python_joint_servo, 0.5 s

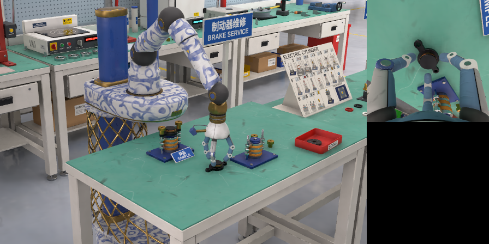R joints 20 51 17 93 -21 38 -111, 559 -68 39, 0 0 -100, -48 87 0, 55, tips 0 -36 147, 31 18 147, -31 18 147. Torso joints 579. Base. Camera 1769 -1375 848, -68 64 -35, 68 73 1
arm.servo_j([0.346, 0.897, 0.295, 1.630, -0.371, 0.671, -1.940])
arm.gripper.move(0.055)
arm.move_thumb(0.000, -0.036, 0.147)
arm.move_index(0.031, 0.018, 0.147)
arm.move_middle(-0.031, 0.018, 0.147)
torso.move(0.579)
base.move(0.000, 0.000, 0.000)

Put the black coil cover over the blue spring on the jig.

arm.servo_j([0.341, 0.921, 0.287, 1.625, -0.378, 0.649, -1.934])
arm.gripper.move(0.038)
arm.move_thumb(0.000, -0.026, 0.147)
arm.move_index(0.023, 0.013, 0.147)
arm.move_middle(-0.023, 0.013, 0.147)
